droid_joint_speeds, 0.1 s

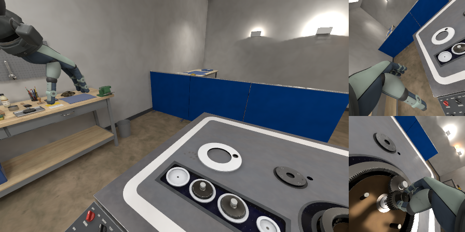R joints 141 43 -20 77 1 -14 -27, 526 -583 107, 0 0 -100, 92 -39 0, 10, tips 14 24 104, 14 56 105, 5 38 53, -9 36 47. L joints 170 12 -40 49 -82 -68 45, 433 355 538, 0 0 -100, -100 0 0, 81, tips 13 10 103, 18 -89 104, 3 -89 105, -11 -90 102. Torso joints 726. Base. Camera 144 19 643, 88 20 -42, 22 -97 0

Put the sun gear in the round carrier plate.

[-0.04, 0.03, 0.01, -0.03, -0.07, -0.03, -0.07, 1.00, 0.000, 0.000, 0.000, 0.000, 0.000, 0.000, 0.000, 0.000, 0.000, 0.000, 0.000, 0.000, 0.00, 0.00, 0.00, 0.00, 0.00, 0.00, 0.00, 0.00, 0.000, 0.000, 0.000, 0.000, 0.000, 0.000, 0.000, 0.000, 0.000, 0.000, 0.000, 0.000, 0.000, 0.000, 0.000, 0.00]
